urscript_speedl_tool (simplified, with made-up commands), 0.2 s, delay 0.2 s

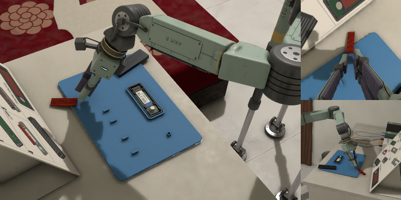R -142 819 728, -49 86 -12, 3 16 99, 13. Camera 1628, 3 76 65, 100 -3 0

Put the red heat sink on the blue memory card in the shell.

speedl(in_tool([0.069, -0.014, 0.037, -0.31, -0.76, -0.03]), a=5)
rq_move(183)
